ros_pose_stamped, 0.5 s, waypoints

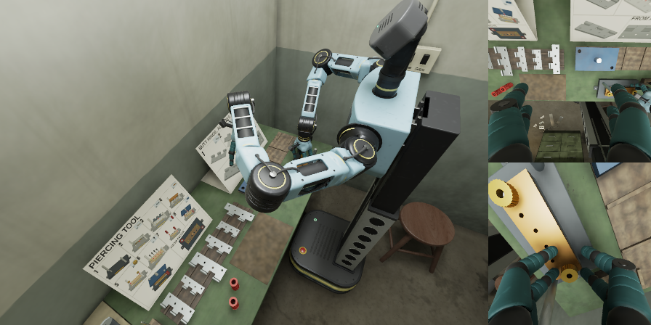R 297 -91 71, 0 0 -100, 89 -46 0, 31, tips 19 -24 132, 19 24 131, -19 24 131, -19 -24 131. L 424 236 362, 0 0 -100, 0 -100 0, 112, tips 19 66 131, 19 -66 131, -19 -66 131, -19 66 131. Base. Camera 84 742 1002, 37 -54 -75, -87 -49 -8
right_pose: {position: {x: 0.2967, y: -0.0909, z: 0.0711}, orientation: {x: 0.854, y: 0.520, z: 0.000, w: 0.001}}
right_gripper: {position: 0.0315}
right_thumb: {thumb_x: 0.0186, thumb_y: -0.0240, thumb_z: 0.1315}
right_index: {index_x: 0.0186, index_y: 0.0237, index_z: 0.1312}
right_middle: {middle_x: -0.0186, middle_y: 0.0237, middle_z: 0.1312}
right_ring: {ring_x: -0.0186, ring_y: -0.0237, ring_z: 0.1311}
left_pose: {position: {x: 0.4242, y: 0.2364, z: 0.3623}, orientation: {x: -1.000, y: 0.000, z: 0.001, w: 0.001}}
left_gripper: {position: 0.1117}
left_thumb: {thumb_x: 0.0186, thumb_y: 0.0661, thumb_z: 0.1310}
left_index: {index_x: 0.0186, index_y: -0.0661, index_z: 0.1310}
left_middle: {middle_x: -0.0186, middle_y: -0.0661, middle_z: 0.1310}
left_ring: {ring_x: -0.0186, ring_y: 0.0661, ring_z: 0.1310}
base: {forward: 0.0000, left: 0.0000, turn_left: 0.000}

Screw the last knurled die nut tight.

right_pose: {position: {x: 0.2957, y: -0.0910, z: 0.0706}, orientation: {x: 0.844, y: 0.536, z: -0.002, w: -0.001}}
right_gripper: {position: 0.0000}
right_thumb: {thumb_x: 0.0185, thumb_y: -0.0047, thumb_z: 0.1257}
right_index: {index_x: 0.0186, index_y: -0.0009, index_z: 0.1224}
right_middle: {middle_x: -0.0186, middle_y: -0.0015, middle_z: 0.1223}
right_ring: {ring_x: -0.0186, ring_y: 0.0011, ring_z: 0.1222}
left_pose: {position: {x: 0.4242, y: 0.2364, z: 0.3623}, orientation: {x: -1.000, y: 0.000, z: 0.001, w: 0.000}}
base: {forward: 0.0001, left: 0.0000, turn_left: 0.000}
